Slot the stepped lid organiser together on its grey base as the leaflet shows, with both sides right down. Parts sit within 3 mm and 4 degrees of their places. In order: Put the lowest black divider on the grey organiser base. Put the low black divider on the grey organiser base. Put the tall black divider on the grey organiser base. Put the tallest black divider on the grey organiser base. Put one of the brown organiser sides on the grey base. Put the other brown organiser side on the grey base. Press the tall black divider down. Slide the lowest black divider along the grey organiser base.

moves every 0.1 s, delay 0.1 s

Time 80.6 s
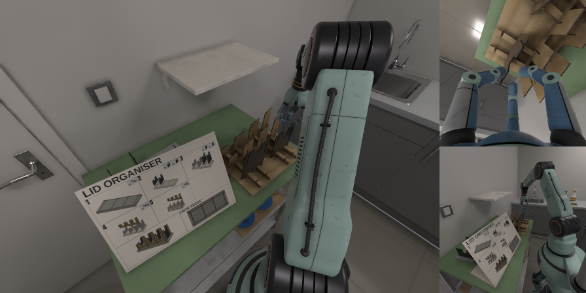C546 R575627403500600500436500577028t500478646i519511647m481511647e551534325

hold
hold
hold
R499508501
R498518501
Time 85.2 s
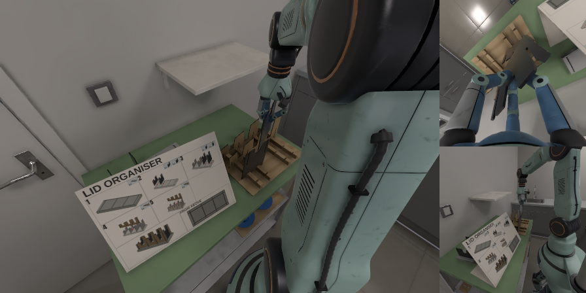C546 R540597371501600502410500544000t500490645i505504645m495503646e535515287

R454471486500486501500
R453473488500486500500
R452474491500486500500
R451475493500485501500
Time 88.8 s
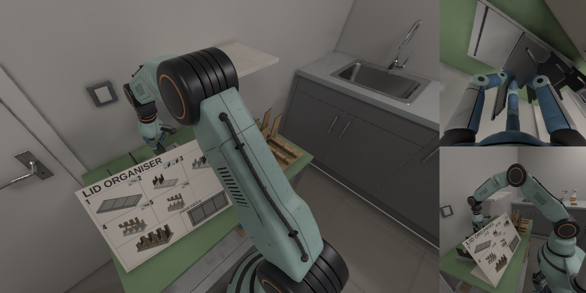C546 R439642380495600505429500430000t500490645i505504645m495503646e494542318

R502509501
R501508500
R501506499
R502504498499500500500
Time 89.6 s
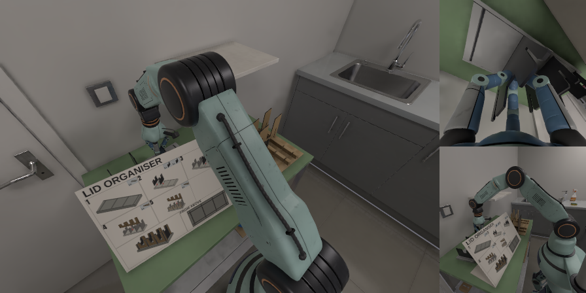C546 R440647380496600502429498429000t500490645i505504645m495503646e493545320

R497508503498500497500
hold
hold
R501501500t500524484i472483474m528483473
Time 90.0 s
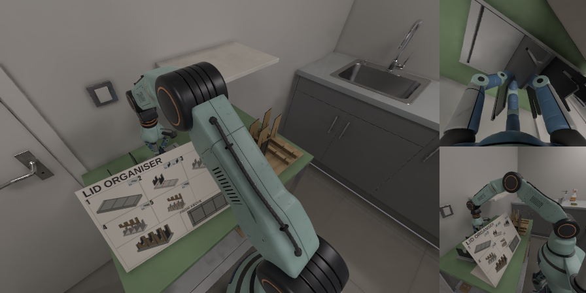C546 R438650381500600499429499429000t500490645i505504645m495503646e490550323

R501500500t500509496i489493493m511493493
Rt500499500i501500500m499500500
R500500500t500497500i503501500m498501500
Rt500496499i504502499m496502499
R500499500t500488500i511506501m489506500
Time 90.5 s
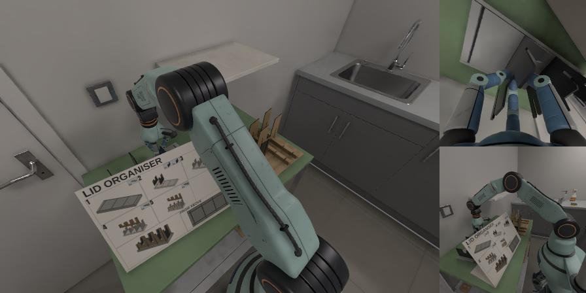C546 R438650381500600499429499429004t500487646i507505646m493505647e490550323

R500491500t500487500m488506500
R500483500t500494501i509504501
R501478498500501500500
R502474496500503500500t500503500
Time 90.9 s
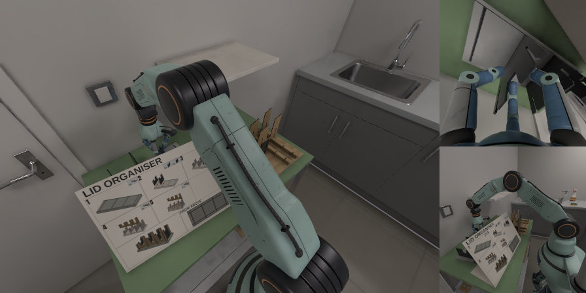C546 R438646381500600499429499429027t500475646i517510646m483510646e491549322

R504467489499506500500
R508461481498509499500t500501500
R513459475498512499500
R517460473497514499500
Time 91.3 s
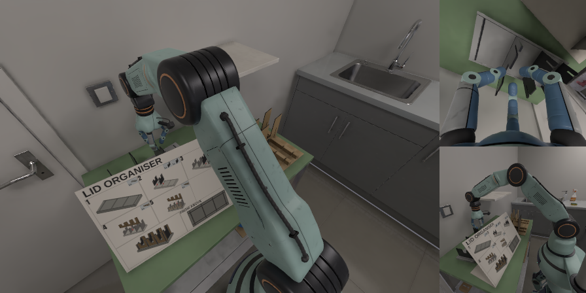C546 R441632376500600498423499436028t500478646i519511646m481511646e495541316

R522461475497515498500
R526461477496517498500
R529464481496518498500
R531468486496519498500
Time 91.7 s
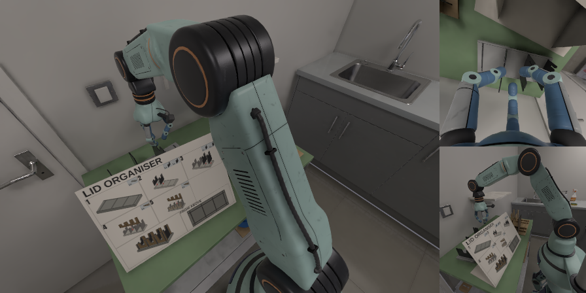C546 R450615365501600495411498455028t500478646i519511646m481511646e504529306

R533472491496518499500
R536475495496518499500
R538480499496518499500
R539484502497518500500
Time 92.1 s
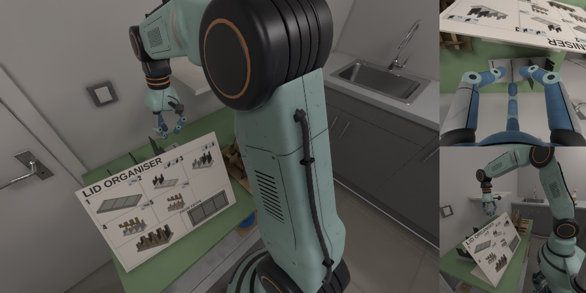C546 R464602361500599490402498482028t500478646i519511646m481511646e514522299

R540490504497518500500
R541494506497518499500
R541498508497518500500
R541502508498518500500
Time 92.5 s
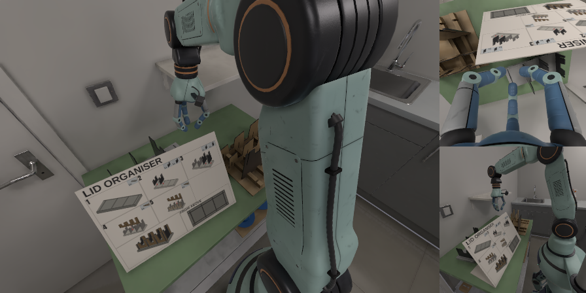C546 R482597362496599486401497510028t500478646i519511646m481511646e522518295

R542506509499518500500
R542510510499518500500
R543514510498518500500
R543518509498518500500
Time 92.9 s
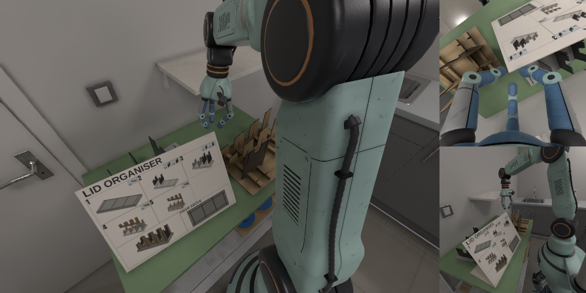C546 R500600366491598485407497537028t500478646i519511646m481511646e528517294

R543522509499517500500
R545525508500517500500
R544528507500516500500
R542531507499515500500
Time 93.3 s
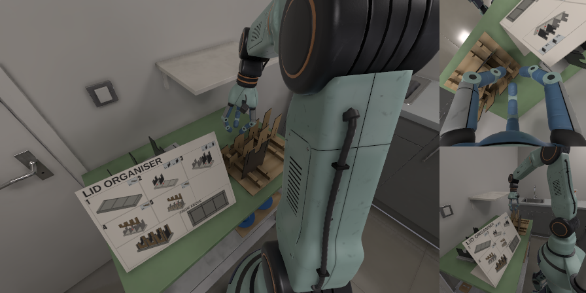C546 R519609370485598486420497560028t500478646i519511646m481511646e532518297

R537531505499512499500
R531529503500510499500
R523524501501507500500
R515518500500504500500
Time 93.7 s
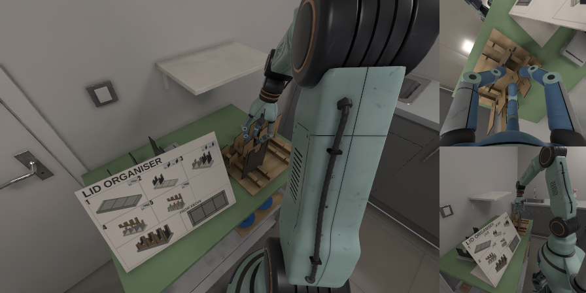C546 R535622372483598488433497575028t500478646i519511646m481511646e537520303

R507509500
hold
hold
hold
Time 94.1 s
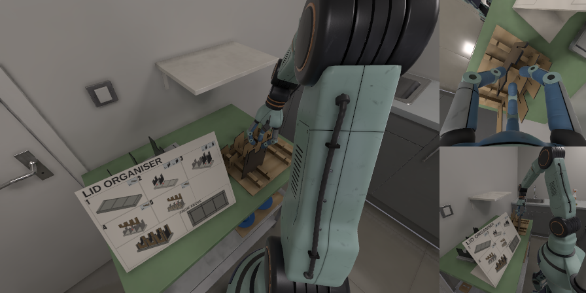C546 R539627372482598489436497577028t500478646i519511646m481511646e539521306

hold
R499510502499500499500
R498520503
R498527503499500499500
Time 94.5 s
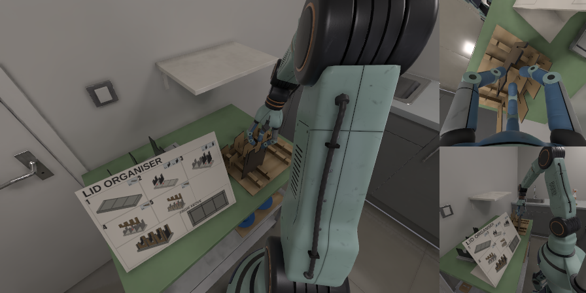C546 R539629373483598488436498577028t500478646i519511646m481511646e539522307

R499529501499500499500
R500524499
R501517499
R501508499
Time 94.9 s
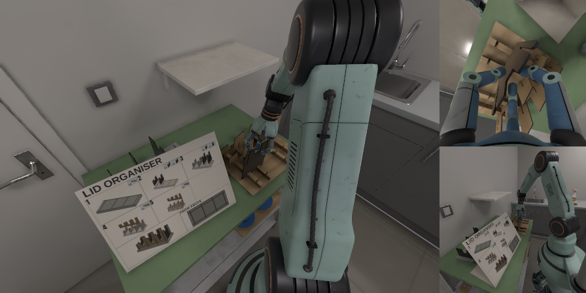C546 R539640373484598487436500577028t500478646i519511646m481511646e539525313

hold
hold
hold
R500502500t500505500i496498500m503498500
R500503500
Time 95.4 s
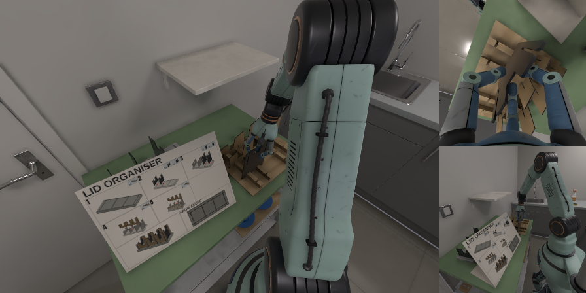C546 R539642373484598487436500577028t500478646i519511646m481511646e539526314

Rt500505500m503498500
Rt500505500i496498500m504498500
Rt500505500i496498500
Rt500505500i496498500m504498500
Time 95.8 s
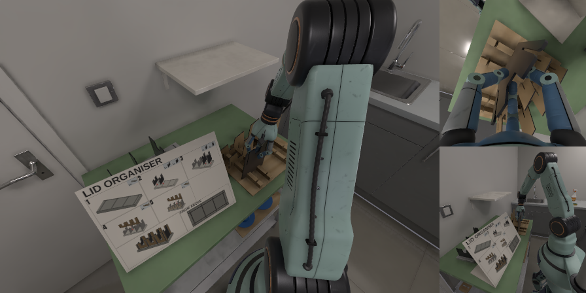C546 R539643373484598487436500577018t500484647i515509646m484509646e539526315

Rt500505500i496498500m504498500
Rt500505500i496498500m504498500
Rt500500499i500499500m504498500
Rt500499500i501500500m504497500
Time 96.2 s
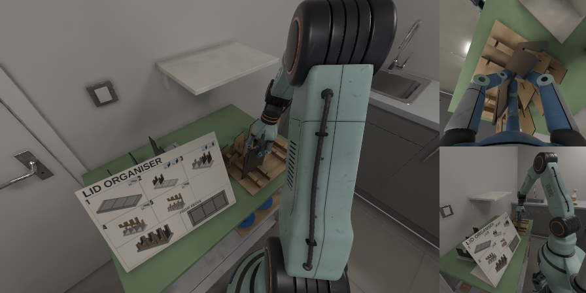C546 R539643373484598487436500577009t500490647i511507647m488507647e539526315

Rm504497500
Rm505496500
Rm505496500
R500499500t500507497i492495496m508494495
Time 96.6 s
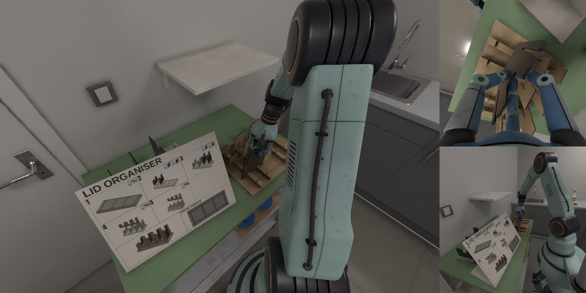C546 R539643373484598487436500577008t500488647i512507647m492506647e539526315

R500492500t500520488i477486483m522486481
R500483500t500531478i466480469m533480465
R500478500t500533475i466480466m534479462
R500474499t500531476i467481467
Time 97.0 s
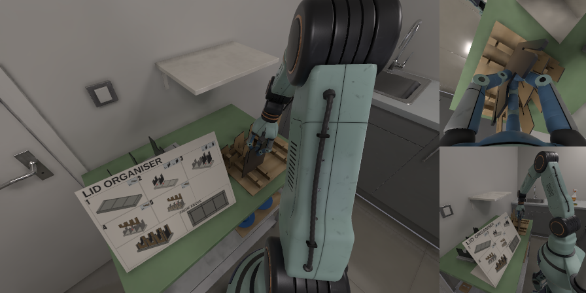C546 R539639373484598487436500577000t500490646i507504644m496504645e539525313

R501466499t500531477
R502458498
R501453495
R499449493
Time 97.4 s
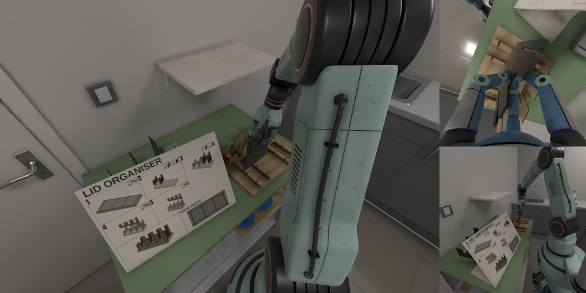C546 R539625372484598487436499577000t500491645i506505644m497505645e538521305

R493448491
R486450490
R478453489
R472457488
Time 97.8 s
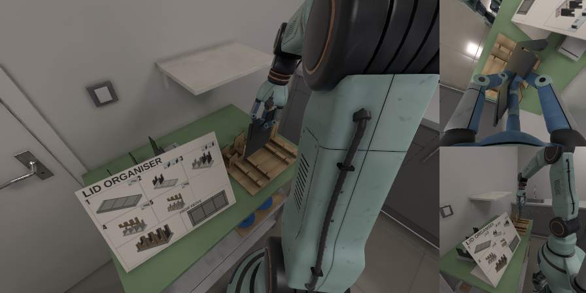C546 R536602368484598488436499577000t500491645i506505644m497505645e536516293

R467459489
R463464490499499501500
R458468491499496501500
R455472493500493500500
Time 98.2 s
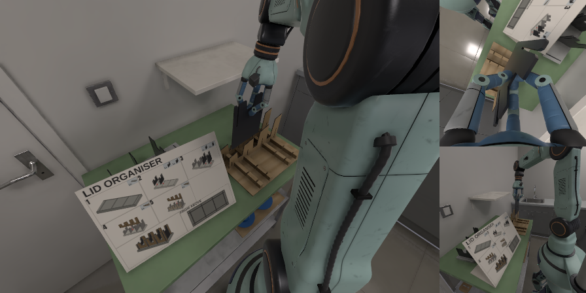C546 R522584363484598487436500577000t500491645i506505644m497505645e534514285

R451475494500490500500
R451480495500487500500
R449484497500484500500
R449488498500483500500
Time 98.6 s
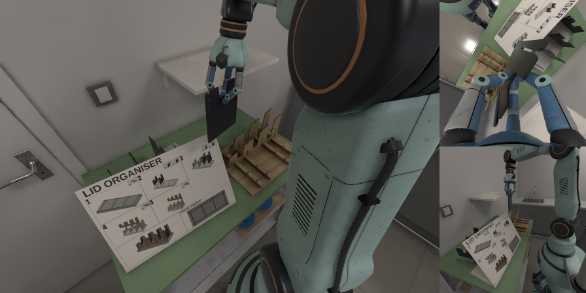C546 R502573360488598486425500566000t500491645i506505644m497505645e531515285

R448492500500482500500
R451497502500482501500
R453502505500481501500
R457506507500482500500
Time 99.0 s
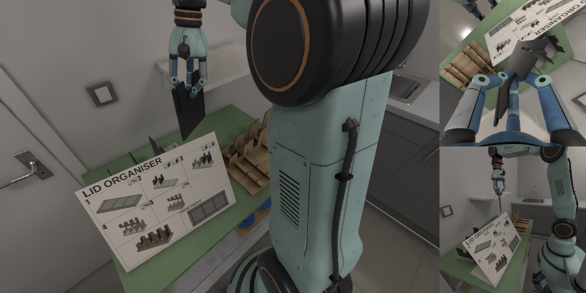C546 R480569360493598483410501544000t500491645i506505644m497505645e523518294

R459511508500482500500
R462515510501482500500
R466519512501482500500
R469523514501481501500
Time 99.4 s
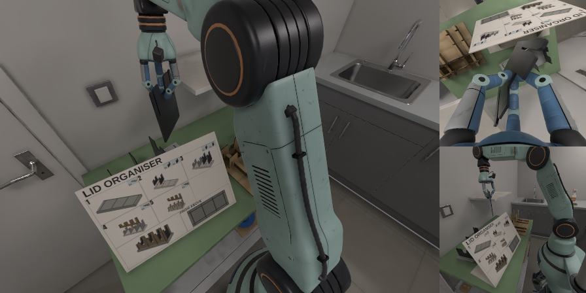C546 R462573364499598482402502517000t500491645i506505644m497505645e512525304

R473527516501481501500
R479530518501482500500
R484534519501482500500
R488536520501482500500
